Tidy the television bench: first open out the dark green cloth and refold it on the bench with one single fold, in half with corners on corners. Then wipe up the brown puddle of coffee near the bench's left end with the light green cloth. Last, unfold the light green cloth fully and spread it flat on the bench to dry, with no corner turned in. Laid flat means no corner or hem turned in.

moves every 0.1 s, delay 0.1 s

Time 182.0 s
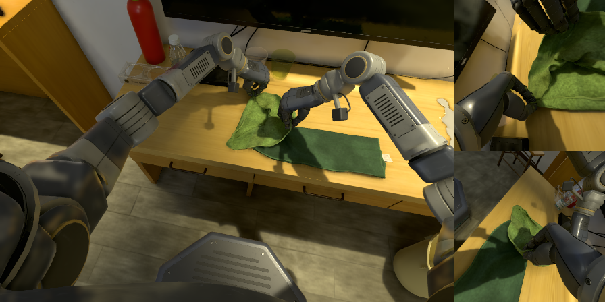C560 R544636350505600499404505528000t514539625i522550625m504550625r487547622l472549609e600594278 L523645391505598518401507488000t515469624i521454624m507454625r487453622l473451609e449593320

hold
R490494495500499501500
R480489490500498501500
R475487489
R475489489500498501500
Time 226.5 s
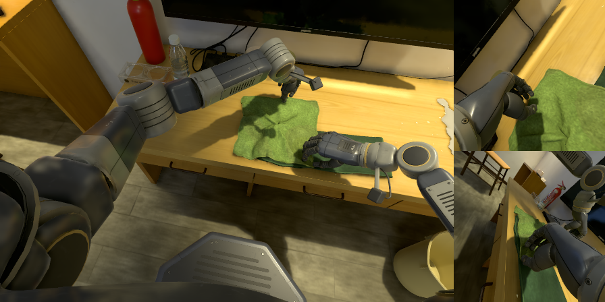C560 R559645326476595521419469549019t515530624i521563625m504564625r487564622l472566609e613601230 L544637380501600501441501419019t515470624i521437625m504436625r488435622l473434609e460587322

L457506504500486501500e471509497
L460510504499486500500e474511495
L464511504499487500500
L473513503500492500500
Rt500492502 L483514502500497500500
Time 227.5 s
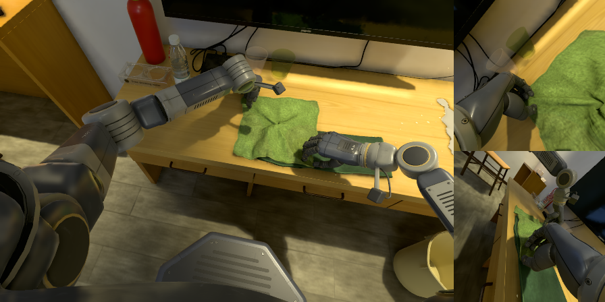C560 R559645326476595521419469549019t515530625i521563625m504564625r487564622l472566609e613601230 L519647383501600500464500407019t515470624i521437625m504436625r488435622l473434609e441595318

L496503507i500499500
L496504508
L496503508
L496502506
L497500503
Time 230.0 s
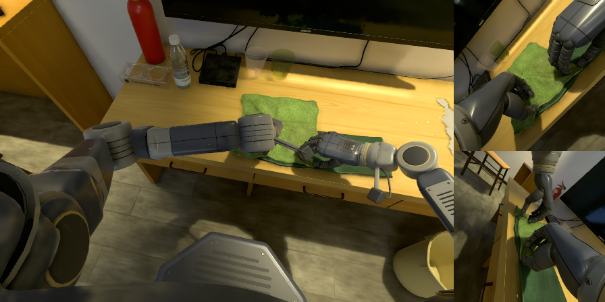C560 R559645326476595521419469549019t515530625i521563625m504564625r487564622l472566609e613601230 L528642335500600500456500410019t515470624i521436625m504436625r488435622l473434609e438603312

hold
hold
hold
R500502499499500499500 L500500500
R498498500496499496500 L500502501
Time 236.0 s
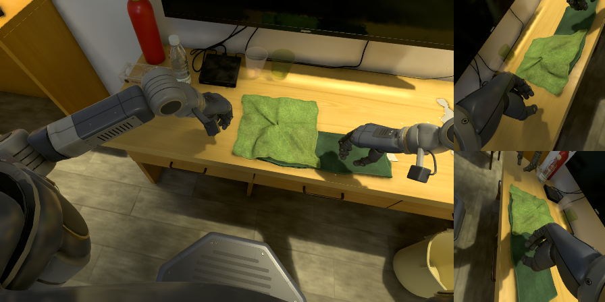C560 R582635322500600501425500566018t515530624i521563625m504564625r487564622l472566609e624579233 L493630342500600500428500430019t515471625i521436625m504436625r488435622l473434609e401594297

R506475491500511500500 L468479491500491500500
R507470490500513500500t500490500i500510500m500510500r500510500l500510500 L462476489500489500500t500509500i500490500m500491500r500491500l500490500e477490478
R508472490500513500500t500496500i500503500m500504500r500503500l500503500 L463477489500489500500t500502500i500497500m500498500r500498500l500497500
R507474488500514500500t500490500i500509500m500509500r500509500l500508500e501482481 L466479488500489500500t500509500i500491500m500492500r500492500l500492500
R506476484500514500500t500497500i500503500m500503500r500503500l500503500e500480477 L469480487499490500500t501502500i500498500m500498500r500498500l500498500
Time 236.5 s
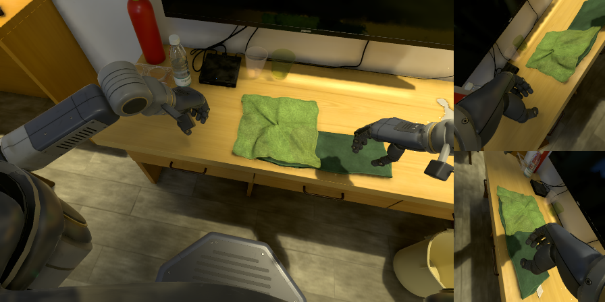C560 R586622317500600501440500580035t515522624i521572625m504572625r487572622l472574609e626573225 L476619338501600501441501419034t515477625i521429626m504429625r488428622l473426609e392591287

R504479481500515500500t500490500i500510500m500510500r500510500l500510500 L472483486499491501500t501510500i500491500m500490500r500490500l500491500
R502481478500516500500t500497500i500502500m500503500r500502500l500503500 L474485485500491501500t500502500i500499500m500498500r500498500l500498500
R502482476500517500500t500490500i500509500m500509500r500509500l500509500 L476486484500492500500t500509500i500491500m500491500r500491500l500492500
R502483475500517501500t500497500i500503500m500502500r500503500l500502500 L476486484500492500500t500502500i500498500m500498500r500498500l500498499
R502484475499517501500t500490500i500510500m500510500r500510499l501506499e490484470 L476486484500492500500t500510500i500490500m500491500r500491500l501494500
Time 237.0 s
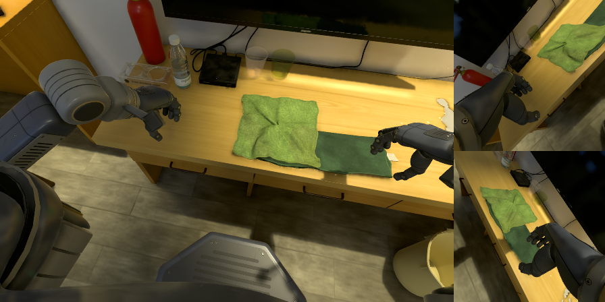C560 R588611306500600501467499595057t515511625i521583626m504583625r487583622l472587609e624564210 L461610330501600500456501410054t515487625i521419626m504418626r488418622l472416610e384588274

R502485477499515500500e490483473 L478488485499493500500t500509500i500491500m500492500r500491500l501495499
R500490486500509500500 L486493491499496501500e495494486
R499497495500503500500l500501500 Li500497499l499496499e498495495
L500500500500500500500
R500500500l500501500
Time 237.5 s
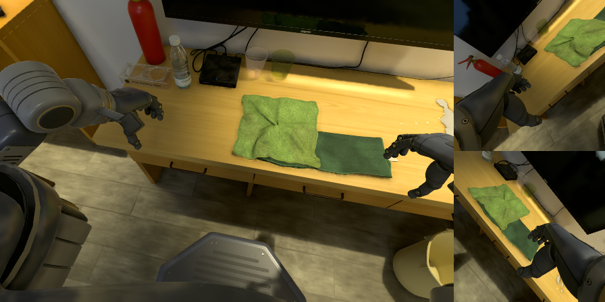C560 R588607298500600501485499599073t515503625i521590626m504591625r487591621l473591609e619558199 L454607325500600500464500407072t515497625i521409625m504410626r488409622l473411609e382586264

Rl499502499
L500499499
hold
hold
hold
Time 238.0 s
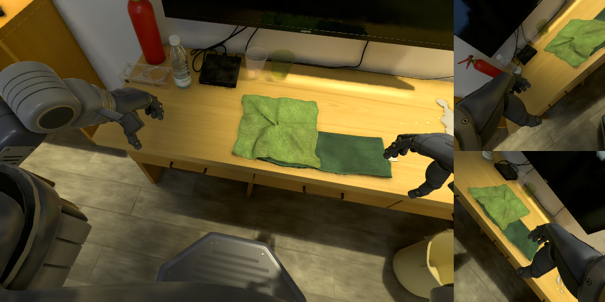C560 R588606298500600500485500599073t515503625i521590626m504591625r487591621l473589609e619558199 L454606325500600500464500407072t515497625i521409625m504410626r488409622l472408608e382587264

hold
hold
hold
hold
hold
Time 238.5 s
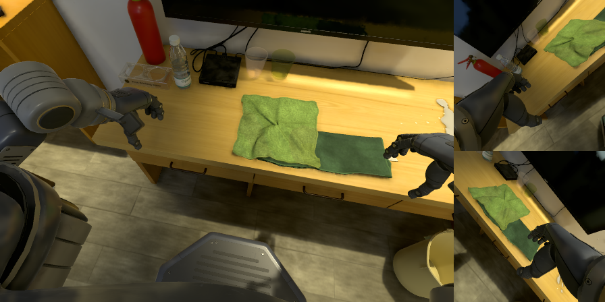C560 R588606298500600500485500599073t515503625i521590626m504591625r487591621l473589609e619558199 L454606325500600500464500407072t515497625i521409625m504410626r488409622l472408608e382587264

hold
hold
hold
hold
hold
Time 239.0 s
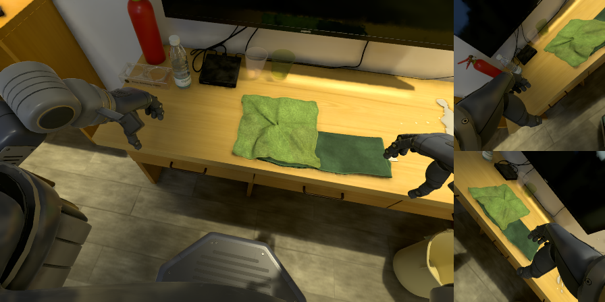C560 R588607298500600500485500599073t515503625i521590626m504591625r487591621l473589609e619558199 L454606325500600500464500407072t515497625i521409625m504410626r488409622l472408608e382587264

done
